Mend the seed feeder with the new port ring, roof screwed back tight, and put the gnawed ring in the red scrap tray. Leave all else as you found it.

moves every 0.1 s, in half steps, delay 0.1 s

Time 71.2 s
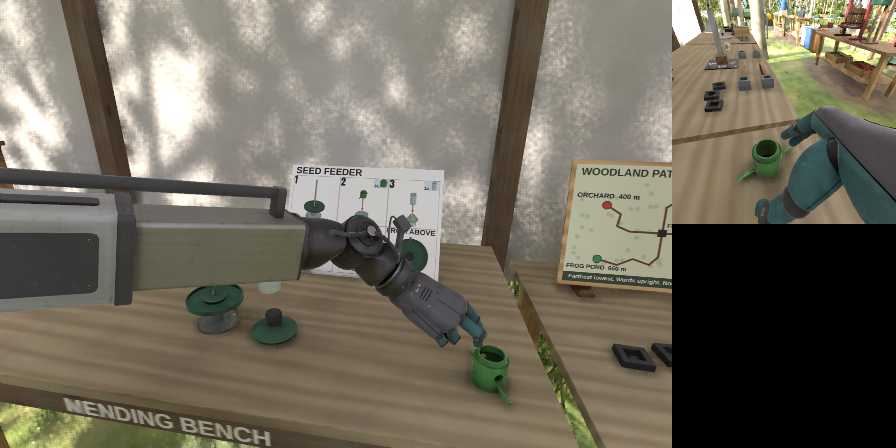C522 R549603379542582540568501427079t515500622i524595622m506595623r491532578l482532570e487559367

R523504476498510498500
R508502492
R500500500500502500500
hold
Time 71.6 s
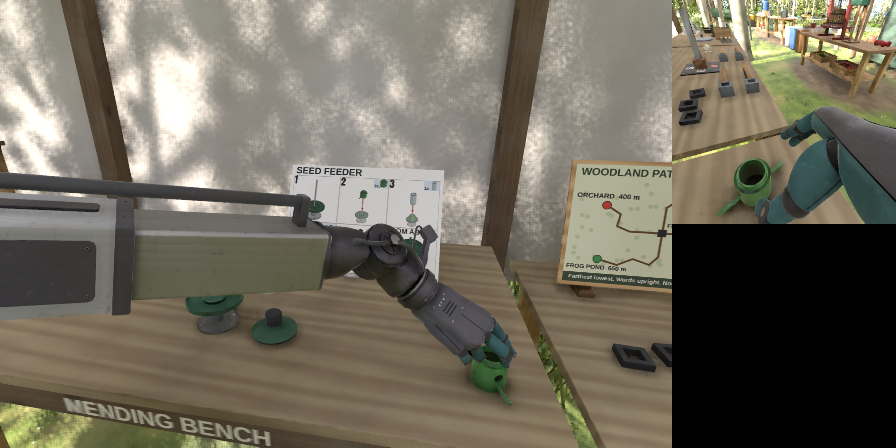C522 R554604374544582537563500423079t515500622i524595622m506595623r491532578l482532570e490560366

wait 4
R498498500
hold
hold
hold
R506514507
R515530511
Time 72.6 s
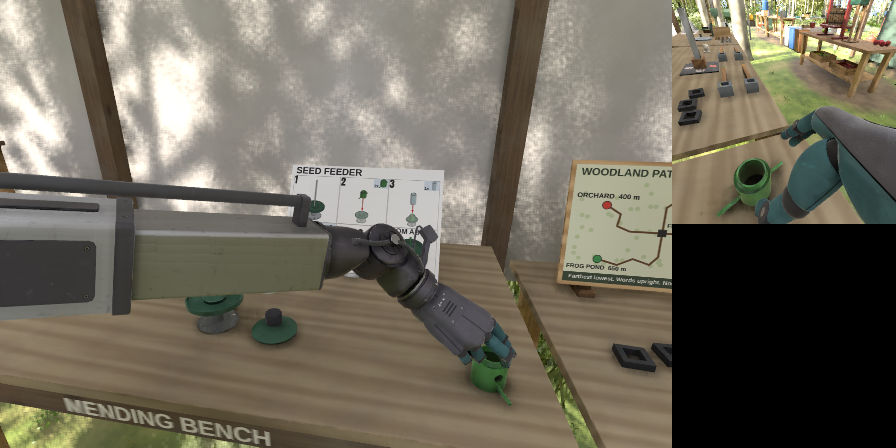C522 R554605374544582537563501422079t515500622i524595622m506595623r491532578l482532570e490561366

R522540516
R524542517
R522544517
R520540518500500498500t500502500i500498501m500499500
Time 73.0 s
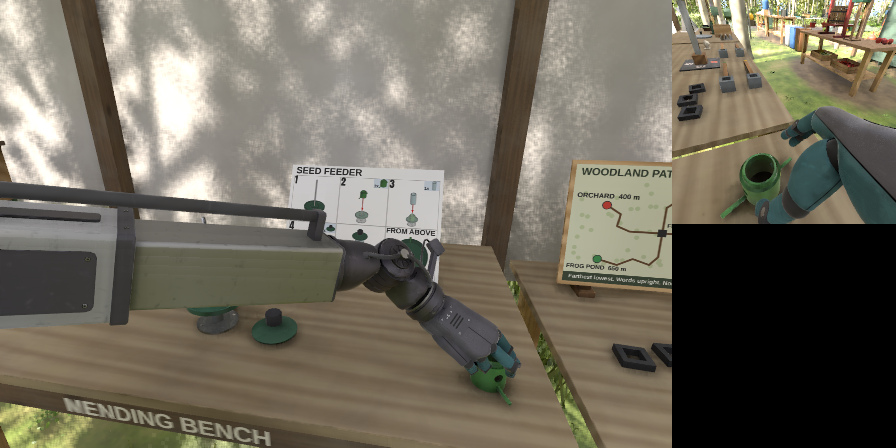C522 R559612377544582537563501422079t515500622i524595622m506595623r491532578l482532570e494567368

R516532517t500506500i500495501m500495500
R511526514t500509500i500492501m500492500
R506514507t500511500i500490501m500490500
Rt500509500i500489500m500489500
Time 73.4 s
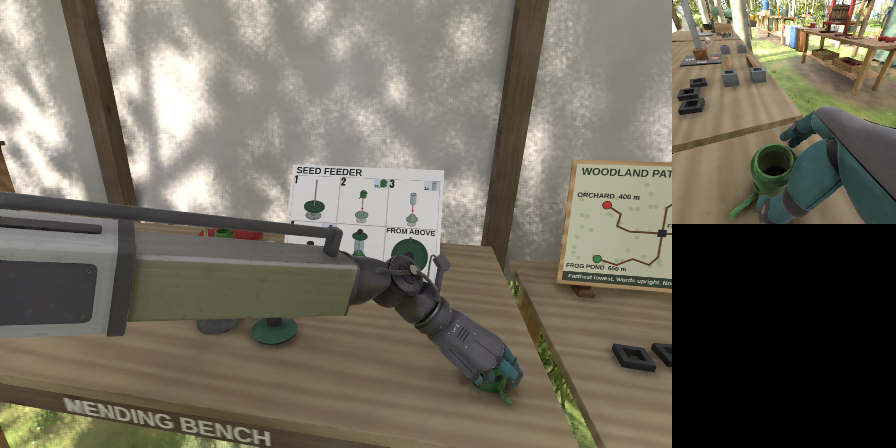C522 R563621380545582536563500422067t515507622i524588623m506589623r491532578l482532570e499575372

Rt500507500i500489500m500489500
Rt500505500i500489500m500489500
Rt500495500i500499500m500499500
R498498502t501504499i499499500m500499499r500499498l501500499
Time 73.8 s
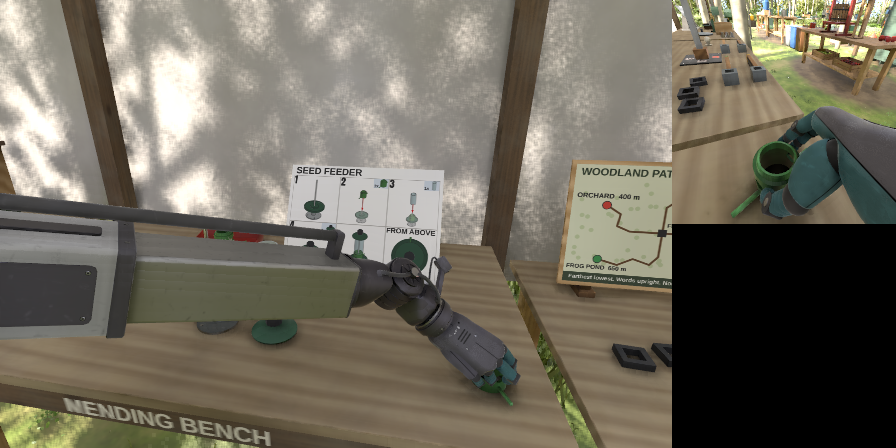C522 R563621380545582536563500422053t515510623i524578623m506578624r491532578l482532570e499575372

Rt501514498i499497500m500497498r500499496l501500497
Rt501519497i499493499m500492497l502499496
R498494500t501515498m500491498r500499496l502499496
R496478501t500517497i499488499m500487498r500499496l502500496
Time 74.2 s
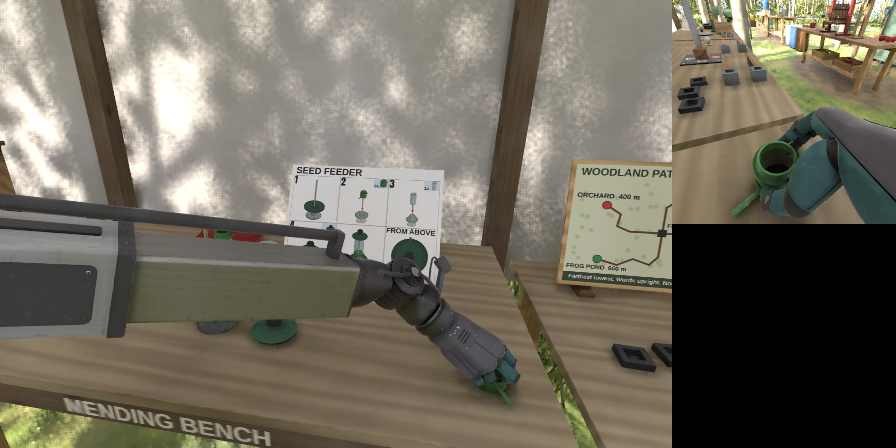C522 R563621380545582536563500422051t515513622i523580623m506579622r491531575l483531567e499575372

R491460504500496500500r500499496l501499496
R472448511500482500500r500499496l501499496
R451444517500468500500r500499496l500499496
R428442525500454500500
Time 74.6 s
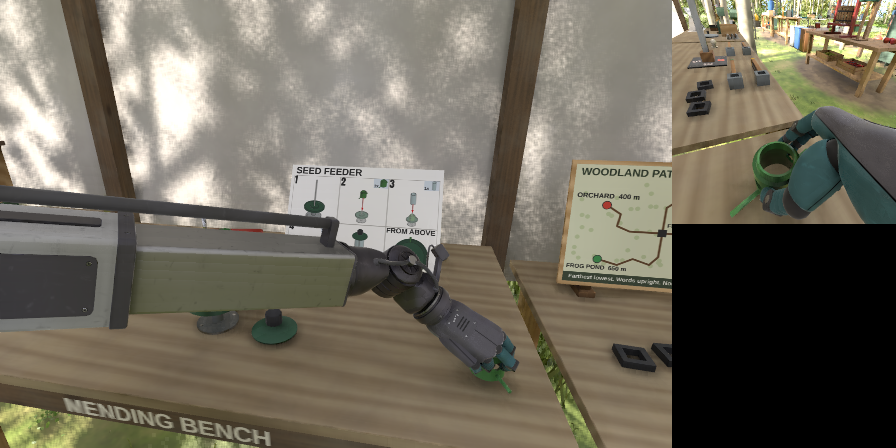C522 R561614381542582539567500426051t515512622i524579623m507578623r491530572l484530562e496569370

R411442531500444500500r500499496
R403442532500438500500r500499496l501501498
R403442532500436500500
R403444532500436500500r500500496
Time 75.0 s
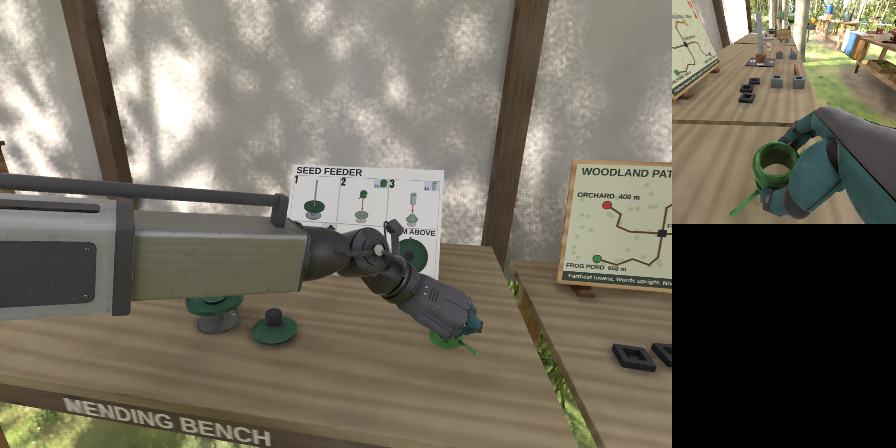C522 R542602388524582551590500457051t515512623i524578623m507578623r492529568l483530559e481557361

R403442534502436500500
R404442536502436502500
R404444538500436502500
R405444540500434502500i500490499r500500497
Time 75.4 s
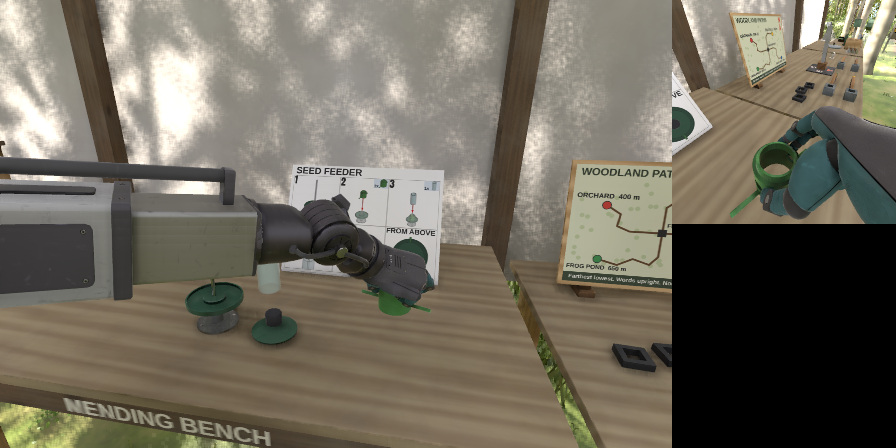C522 R521590395499582557600500502051t515512623i524578623m507578623r492528566l484531557e471547353

R403442541502434502500
R403442541502434502500
R403444541501436504500
R403444541501436504500
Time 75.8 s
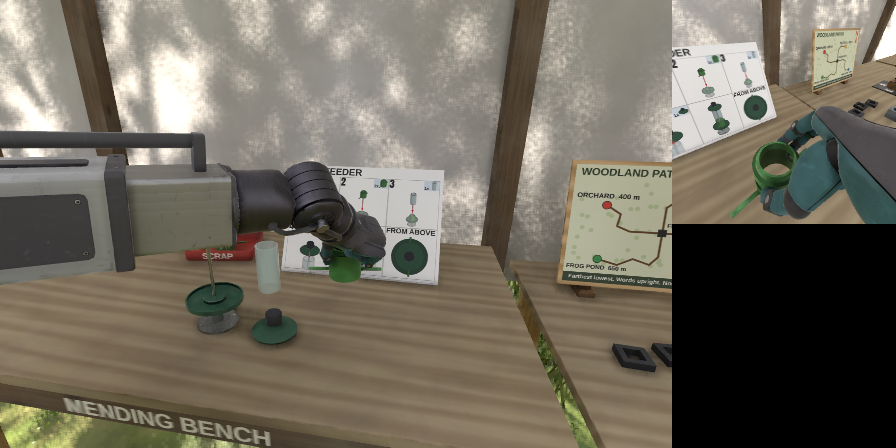C522 R497576404471583548585500552051t515512623i524578623m507578623r492528565l484531557e466534354

R401444541500434502500
R399446543500434502500
R399448543501434504500
R399456543501436504500
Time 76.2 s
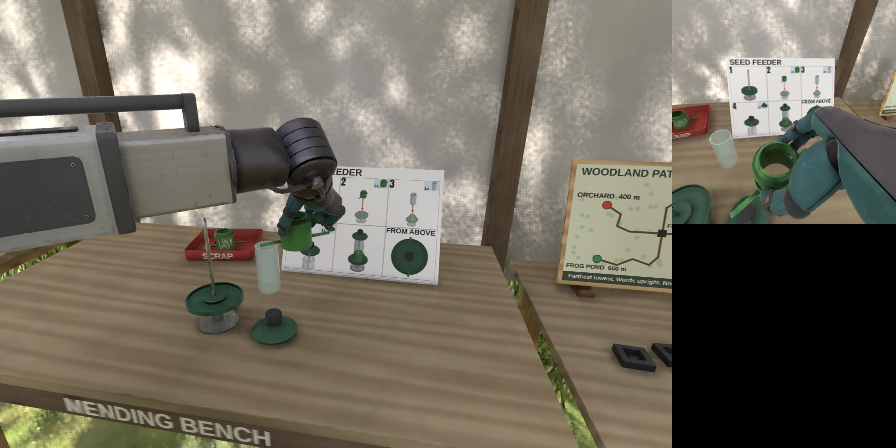C522 R477566411454583532557500582051t515512623i524578623m507578623r492528565l484531557e465527359

R396460546500436502500
R394468547500436502500
R392476547498436502500
R395484544498440502500
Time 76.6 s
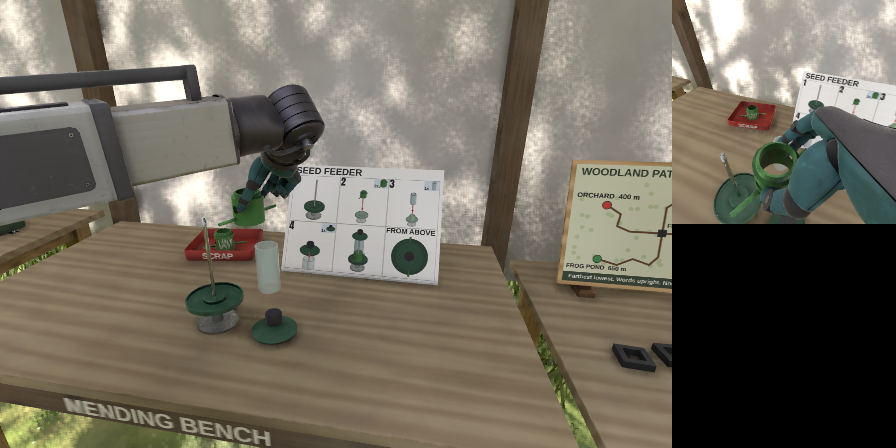C522 R455558420444583507514500599051t515512623i525578623m507578623r492528565l484531557e462520374

R405488540498446502500t502518496
R427494531498458502500
R452498521500472502500
R474500512500486502500
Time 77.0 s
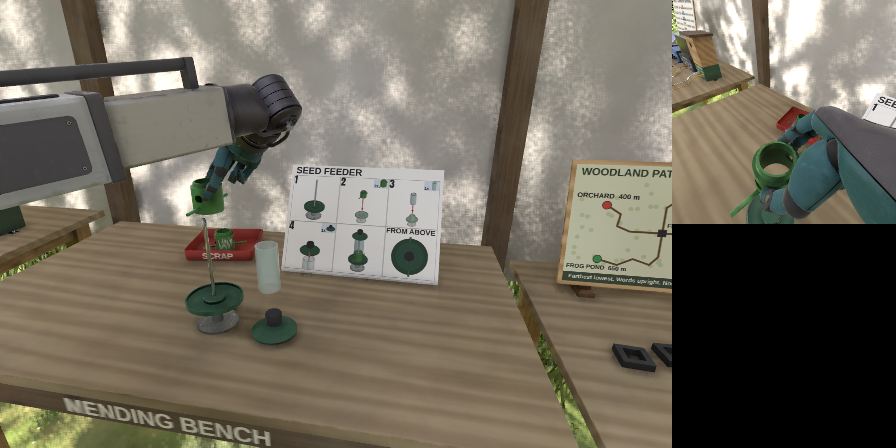C522 R436555427446582485475502597051t515512622i525578623m507578623r492528565l484531557e455518391

hold
hold
hold
hold
hold
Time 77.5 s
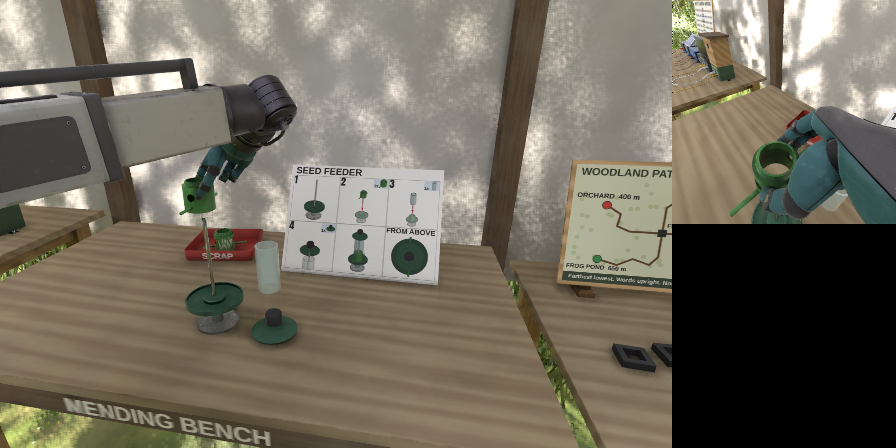C522 R433555428446582482469501595051t516512622i525579623m507578623r492528565l484531557e453518394

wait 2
R500520502
R500542502500500498500
R500566502499500496500
R498584502499500494500
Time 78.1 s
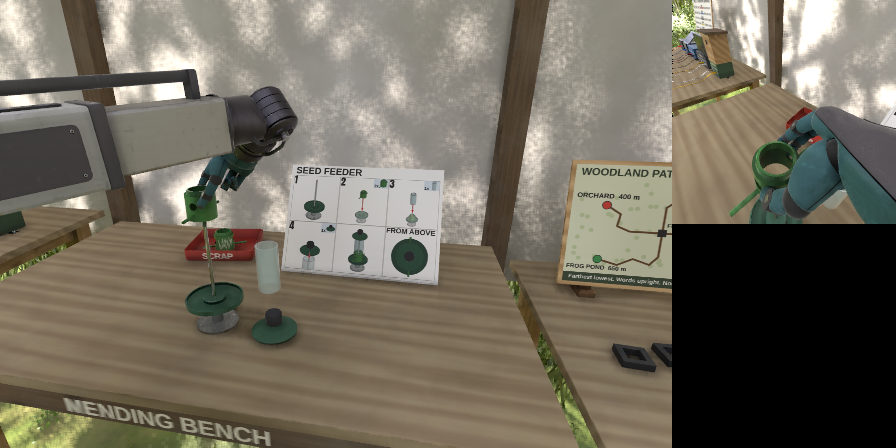C522 R433561428446582481469501595051t516512622i525579623m507578623r492528565l484531557e453522394

R498602502
R498614500
R500618500
R500610500
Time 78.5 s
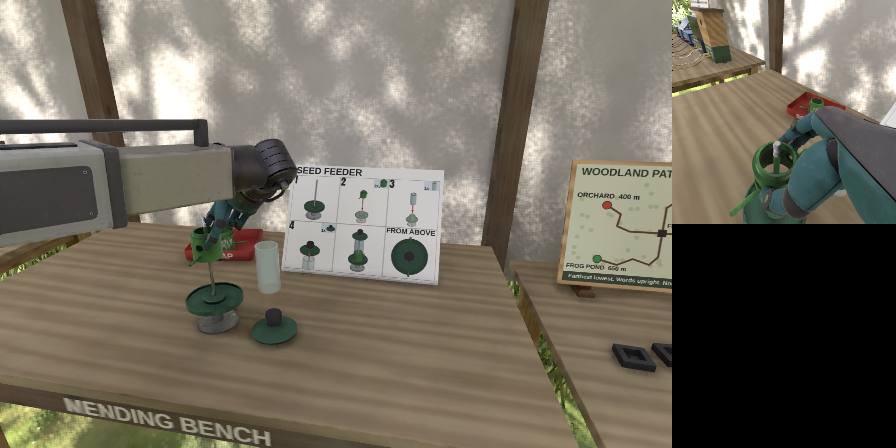C522 R433587428448583481469502595051t516512622i525579623m507578623r492528565l484531557e453544395

R498590500
R498566500
R498544502
R498528502
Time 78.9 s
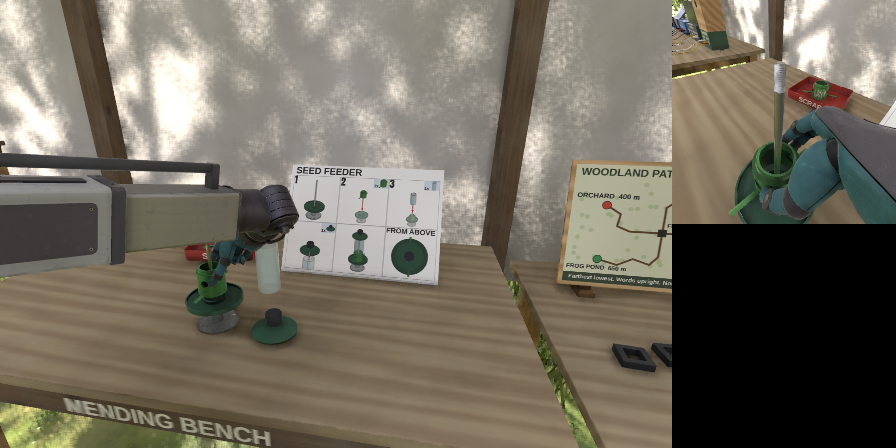C522 R433602428448583481469502595051t516512622i525579623m507578623r492528565l484531557e453556395

R498520502
R500516502
R500510502
hold
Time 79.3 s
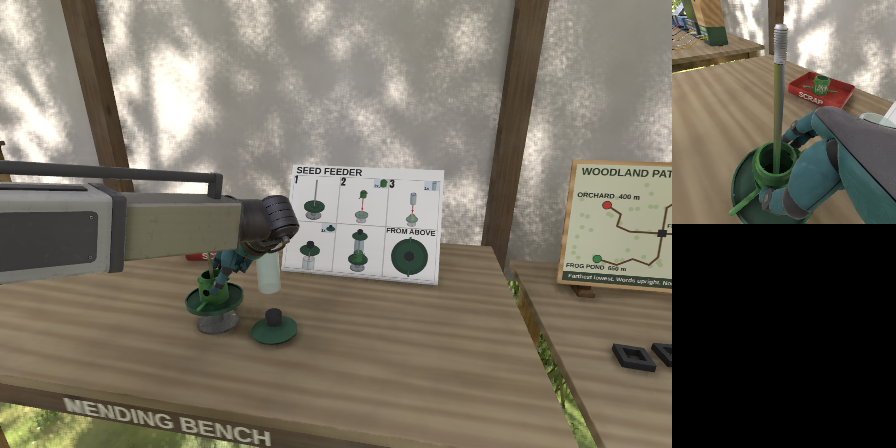C522 R433606428448583481469502595051t516512622i525578623m507578623r492528565l484531557e453560395

hold
R496504501t500509499i499495500m499495499r500500499l500500501
Rt499500500i499500500m500501500r500500499l500500499
Rt500499500i500501500r500500499l501500500
Rr499500500l501500500
Rt500499500i500501500m500501500r499500500l500500501
Ri500501500r500501500
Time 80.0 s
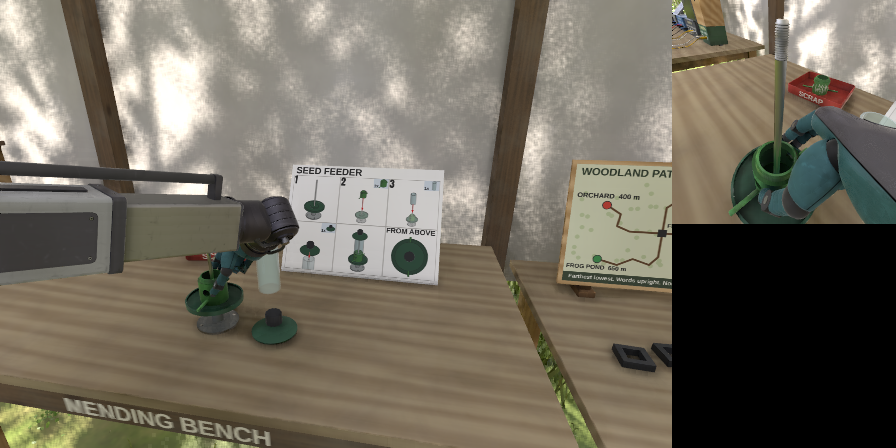C522 R433607428448583481469502595054t516510623i525580623m507579623r492528566l484531556e453560395

Rt500495499i500505500m500506500r500500501
Rt500493499i500508500m500510500r500501504l500500502
Rt499495499m500508500r500501506l499500509
Rt499499500i499504500l499500507
R505492505t499500500i499503500m499503500r500501504l499500508
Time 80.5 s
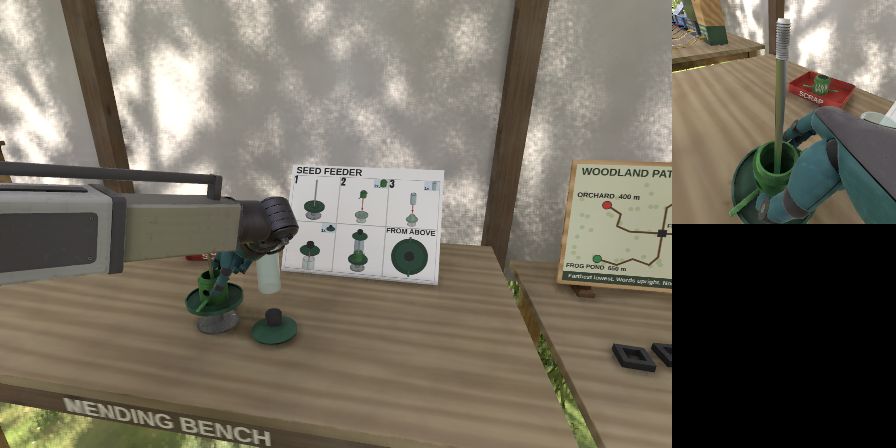C522 R433607428448583481469502595069t516504622i525587623m507588623r492529569l483531559e453560395

R514476507t500497500i499505499m499505500r500501503l500501503
R523462511t500497500r500501503l500501502
R528452514r500501503l500501502
R531450518502500498500r499501503l500501502
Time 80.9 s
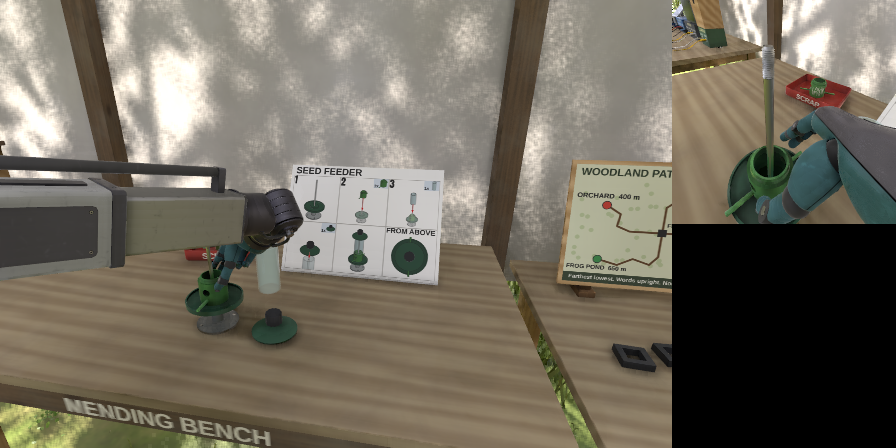C522 R436602429448583481469502595075t515502622i524592622m506593623r492530574l482531566e455556396

R531454528503498493500l500501505
R531462546506498482500
R531474571513496466500r500500501l500501502
R531480589519496457500l500500501
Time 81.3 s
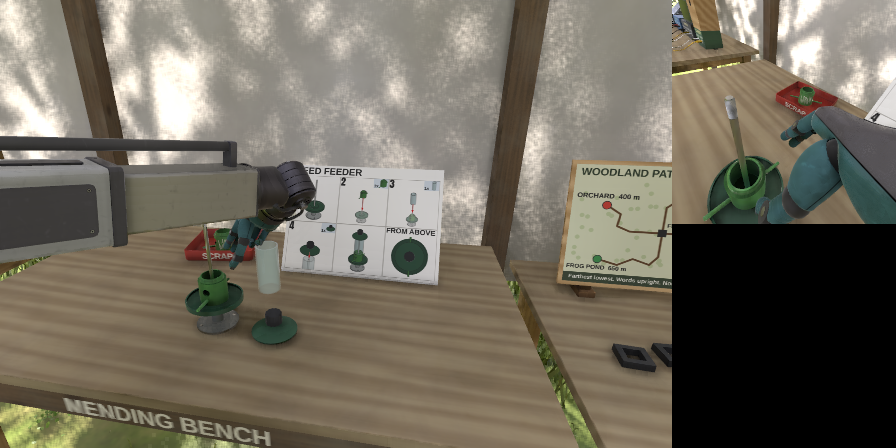C522 R444591437457589484468502595077t515502622i524593622m506593623r491532578l482532570e459544404

R531482600520494452500
R528484594518496453500
R524488579515496460500
R517496556514498472500
